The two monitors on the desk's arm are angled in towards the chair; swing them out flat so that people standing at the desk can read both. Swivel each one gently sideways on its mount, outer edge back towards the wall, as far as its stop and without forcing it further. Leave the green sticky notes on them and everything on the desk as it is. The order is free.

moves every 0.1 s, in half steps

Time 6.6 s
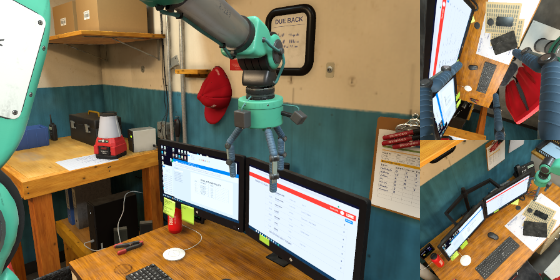C513 R532573443505600508520507402128e458470334

R500500500500500500460
R512502499501500498460
R531508498504502495460
R553516499508502492500
R568522499509502489460
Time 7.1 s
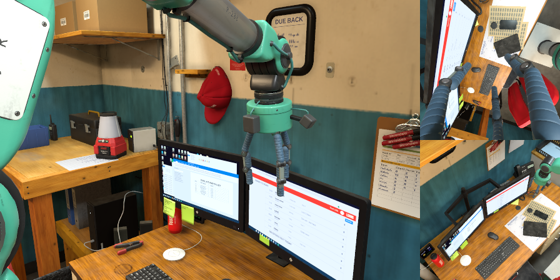C513 R540576443509599511519509402086e459470335

R575526498510502487460
R578528497510504487460
R580528496510504487460
R580526496511504485461
R580524496511504485500
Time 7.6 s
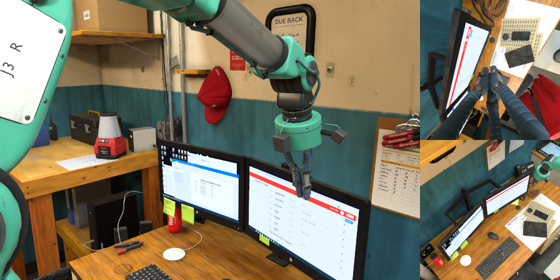C513 R560583442519596520517516403002e464472337

R580524498511502485500
R580524498511502485500
R580522496511504485500
R570516496510504487500
R555514498508502491500
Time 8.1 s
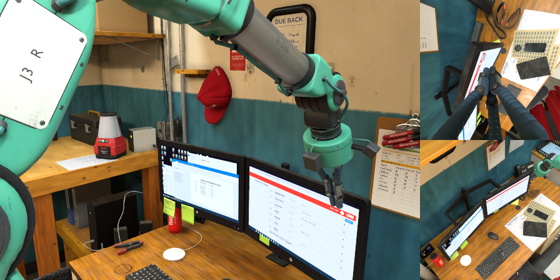C513 R580588442529592527517523404002e471474339

R533508499505500493500
R513502499
R503500499
hold
hold
R502498501
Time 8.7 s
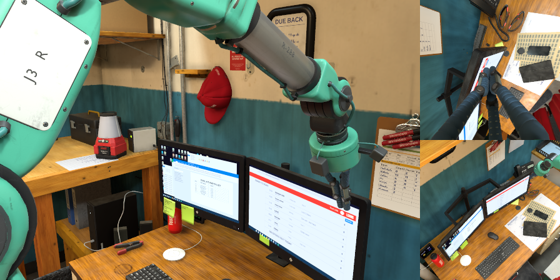C513 R583589441531590529518524405002e472475340

R507498503
R511500505
R511500505
R511498505
R511498505
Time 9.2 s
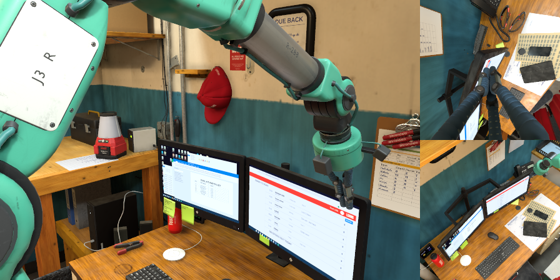C513 R585589442531591529518524405002e474475341

R510500507
R511500505
R512500503
R513500501
R514500502
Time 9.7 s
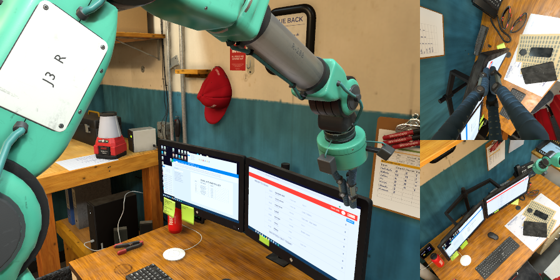C513 R588589443531591529518524405002e476476342

R514500502
R514500502
R514500502
R514500502
R514500502
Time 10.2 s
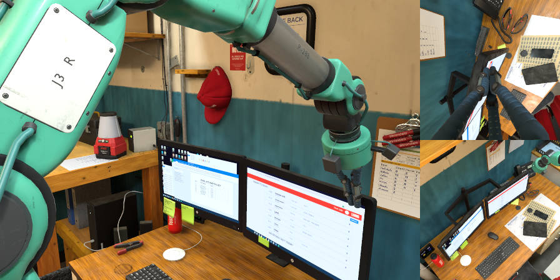C513 R591589444531591529518524405002e478477344

R514500502
R514500502
R516500503
R514500502
R514500502
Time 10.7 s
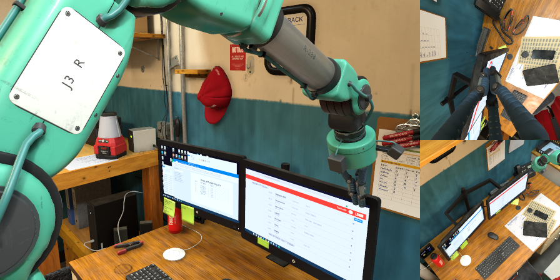C513 R594589445531591529518524405002e480478345

R514500502
R514500504
R512500503
R510500502
R508500501
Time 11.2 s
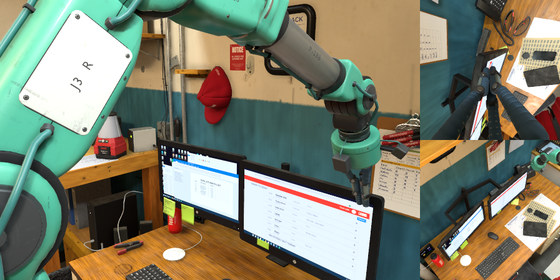C513 R596589445531591529518524405002e482478346

R507500503
R507500503
R507500503
R507500503
R507500503
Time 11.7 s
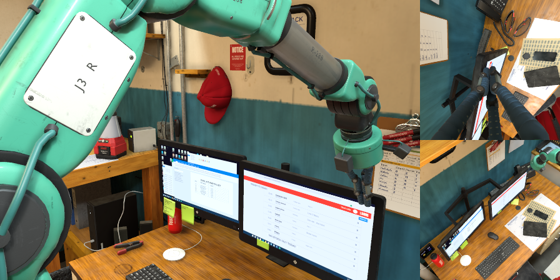C513 R597589446531591529518524405002e483479347

R507500503
R507500503
R509500504
R511500505501502498500
R502500501500500500500
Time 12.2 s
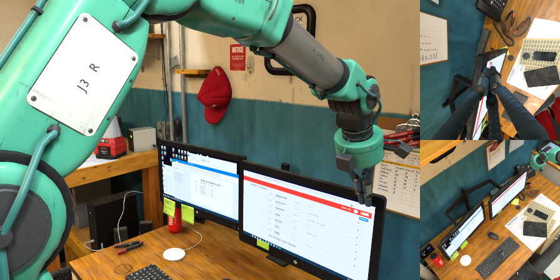C513 R598589446531591528518524404002e483479347

R502500501501500498500
hold
hold
hold
hold
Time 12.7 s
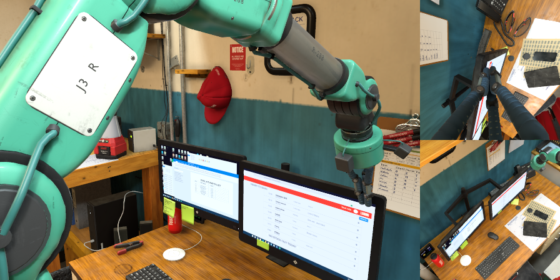C513 R598589446531591529518524405002e483479347

R474496504502502501500
R445492511504500502500
R415490528505500502500
R406492546507500505500
R403498562508498506500
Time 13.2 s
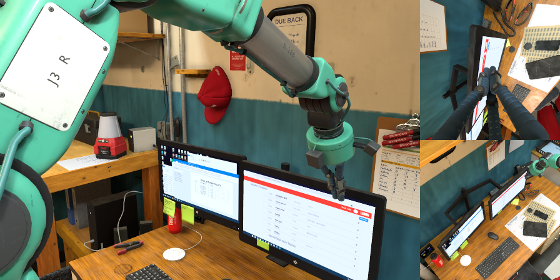C513 R580587453530590532517528405002e475476344

R402496569508498506500
R407494573508498506500
R407498577508498508500
R411498579508498508500
R414498578508498506500
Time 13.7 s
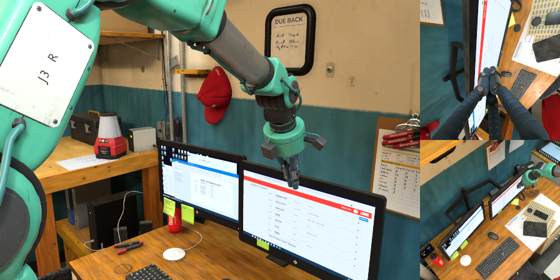C513 R556586472526589538516535408002e468476346

R414500582508498506500
R414500582508498506500
R417498584508498506500
R417498584510496507500
R417498586510496507500
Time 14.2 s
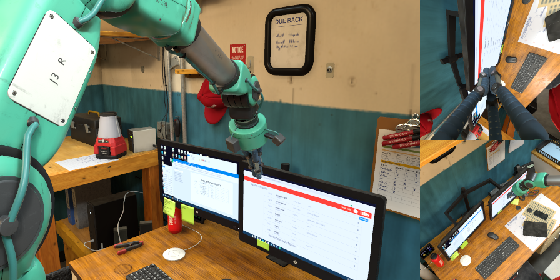C513 R534586493522587544516541410002e465477353

R418500587508498506500
R419500589508498506500
R419498589510498507500
R420500587510498507500
R420500587508498506500
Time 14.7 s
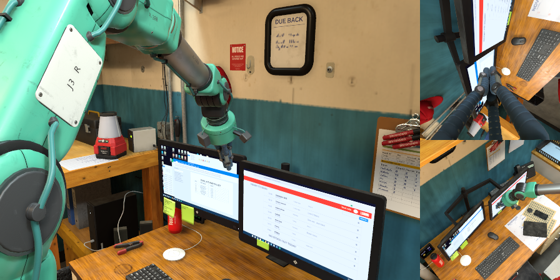C513 R513586516518585550514548413002e462480364

R422500588508498506500
R421502590508498506500
R421502590510498507500
R423500591511498505500
R425500592511498505500
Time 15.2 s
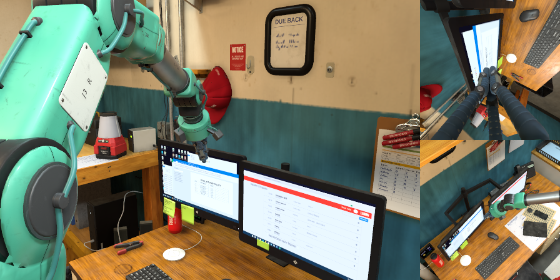C513 R493587539514582555513554417002e458486377

R425500592508498506500
R425502592508498506500
R427502592509498504500
R427502592511498505500
R429502593510500507500
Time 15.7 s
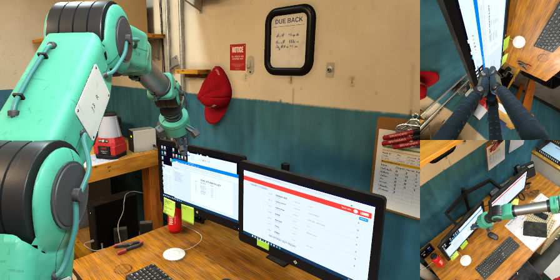C513 R473587562510579561511560421002e453495393

R430504594508500506500
R430504596509498504500
R431504597511498505500
R433504597511498505500
R435504598511498505500
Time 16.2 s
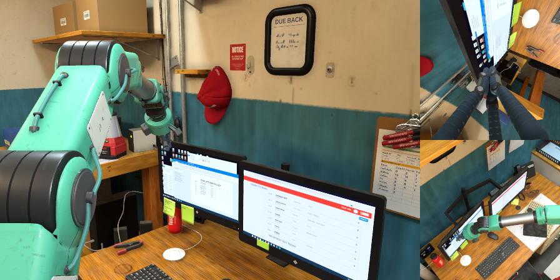C513 R455588587506575565509565424002e448509411

R438506597511498505500
R451504581
R465502559507500503500
R485502530
R498498510
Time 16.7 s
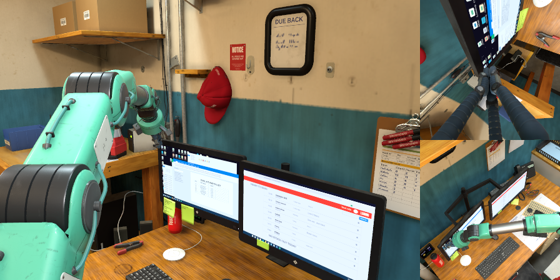C513 R445589602504572569507569428002e443523424

R502498501
hold
hold
hold
R502498501
R504500506
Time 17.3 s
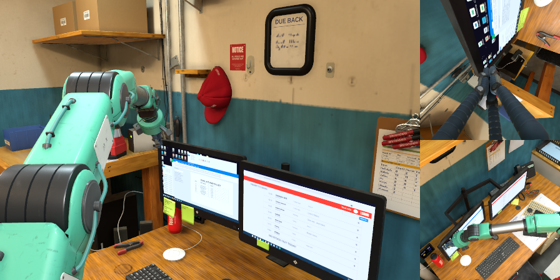C513 R446589602504572569507569428002e443523424

R507500510
R506500511
R507500510
R505498509
R504500511
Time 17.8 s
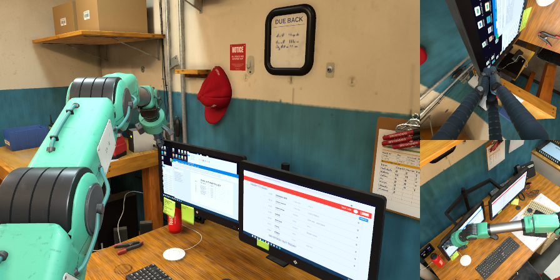C513 R447589605504572569507569428002e444526427

R503500512
R503500512
R505500513
R505500513
R504500515
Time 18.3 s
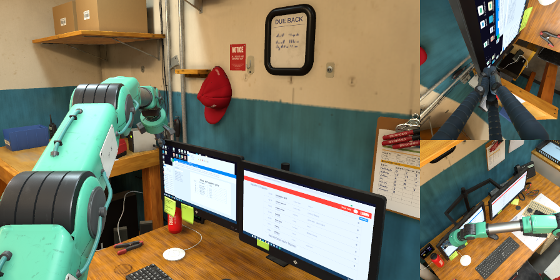C513 R448589608504572569507569428002e444529429

R505500513
R505500513
R505500513
R505500513
R505500513
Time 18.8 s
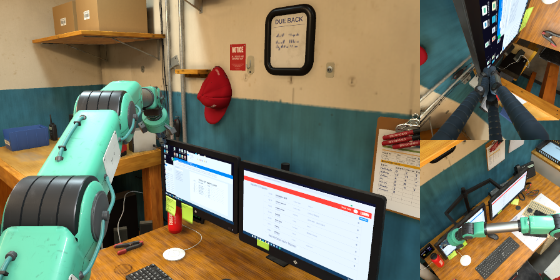C513 R449589611504572569507569428002e445533432

R505500513
R505500513
R507500514
R506500511
R504500511
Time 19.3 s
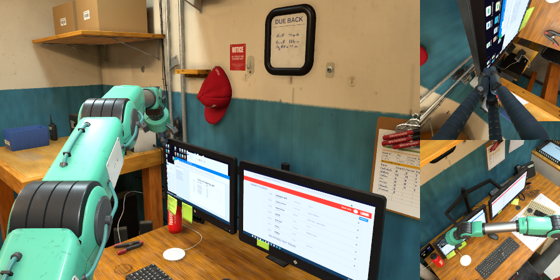C513 R450589613504572569507569428002e446538435

R503500508
R503500508
R504500506
R503500508
hold
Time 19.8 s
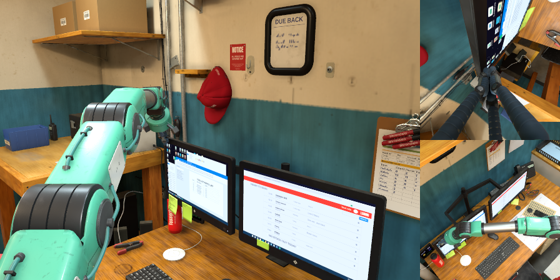C513 R451589615504572569507569428002e446540436

R504500506
R504500506
R503500508
R503500508
R505500509
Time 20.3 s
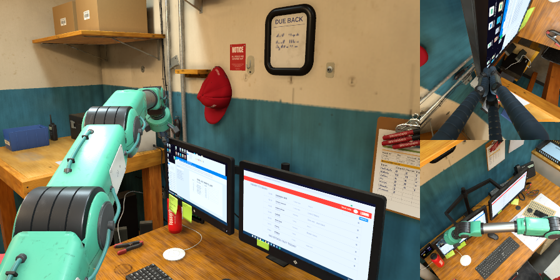C513 R451589616504573569507568427002e446542437

R502500501500500500500
hold
hold
hold
hold
hold
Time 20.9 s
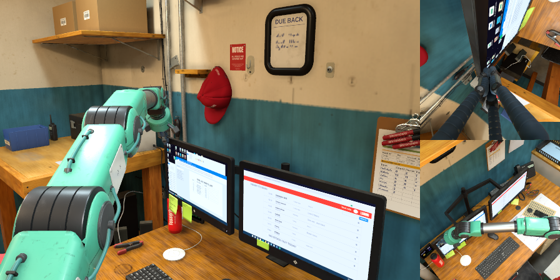C513 R451589616504573569507568427002e446542437

R484496486497498501500
R466492468493498501540
R450480445488498501540
R446472433484500502540
R454468425483500504540
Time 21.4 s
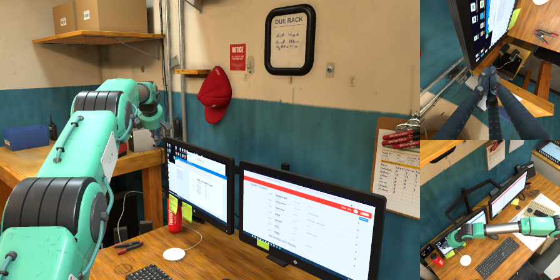C513 R443587606502577564507564423003e443531431

R458462421483498504540
R467460416481498503540
R475460417481498503540
R484466432484498502540
R491472450487498501540
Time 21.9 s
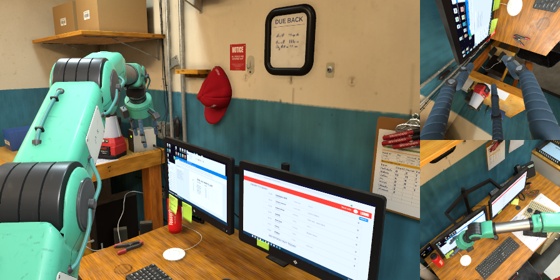C513 R435577586500584554507554416093e440515419

R496486474491500500535
hold
hold
hold
hold
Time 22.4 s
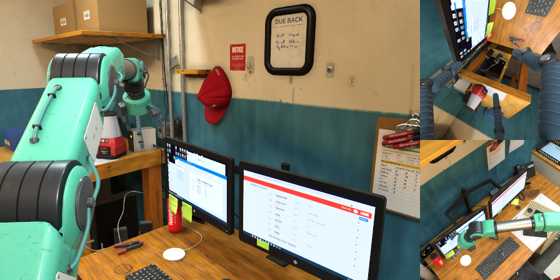C513 R434575583499586550507550414128e440514418

hold
hold
hold
hold
hold
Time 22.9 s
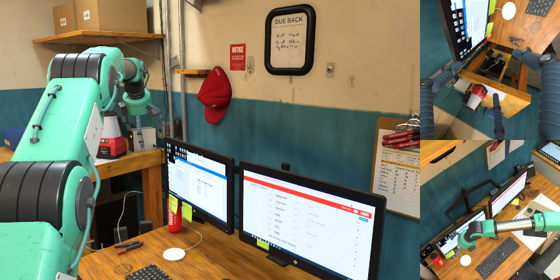C513 R434575583499586550507550414128e440514418

hold
hold
hold
hold
hold
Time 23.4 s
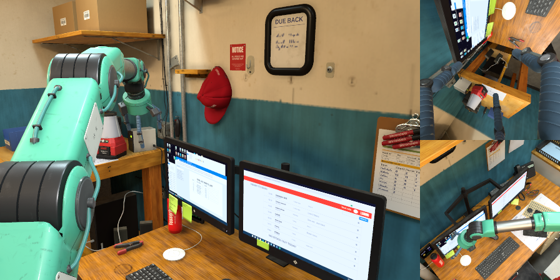C513 R434575583499586550507550414128e440514418

done
